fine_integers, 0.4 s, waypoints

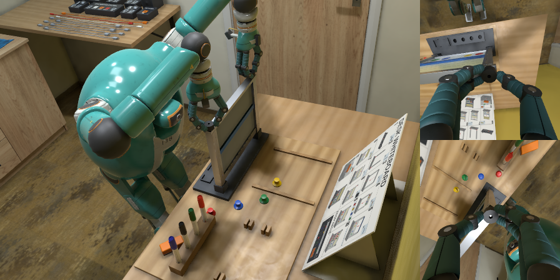R 400 -124 304, 1 -1 -100, -79 -62 0, 17, tips 0 -18 145, 12 15 146, -12 17 147. L 398 163 302, 1 0 -100, 18 98 0, 19, tips 0 19 145, 12 -18 147, -12 -17 146. Base. Camera 901 -824 980, -45 61 -65, 86 48 -14
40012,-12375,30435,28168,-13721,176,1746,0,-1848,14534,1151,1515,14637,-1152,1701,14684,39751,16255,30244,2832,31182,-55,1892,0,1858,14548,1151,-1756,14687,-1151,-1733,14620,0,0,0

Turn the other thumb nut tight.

40012,-12375,30435,24620,-19338,137,223,0,220,13611,1151,-66,14053,-1152,-102,13989,39783,16148,30301,9240,29929,-86,97,0,-905,13281,1152,566,13763,-1152,211,13798,-7,-16,0
